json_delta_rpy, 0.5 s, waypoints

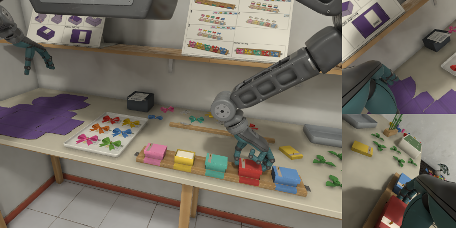R 134 -414 54, -1 -3 -100, 12 -99 3, 65, tips 15 6 124, 23 86 126, 6 86 125, -10 42 56. L 145 475 248, 1 -1 -100, -100 2 -1, 96, tips 15 12 123, 21 -106 124, 4 -106 125, -13 -107 122. Base. Camera -491 -363 476, 85 32 -41, 37 -93 5

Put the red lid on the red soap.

{"right": {"position": {"x": 0.3, "y": 0.9, "z": -7.1}, "rotation": {"roll": 0.1, "pitch": 0.0, "yaw": 0.0}, "grip": 0.52, "thumb": {"thumb_x": -0.1, "thumb_y": 4.0, "thumb_z": 0.0}, "index": {"index_x": 0.0, "index_y": -2.0, "index_z": 0.0}, "middle": {"middle_x": 0.0, "middle_y": -3.0, "middle_z": 0.0}, "ring": {"ring_x": 0.0, "ring_y": 1.0, "ring_z": 0.0}}, "left": {"position": {"x": -0.1, "y": 0.4, "z": 0.2}}, "base": {"forward": -0.3, "left": 0.0, "turn_left": 0.0}}
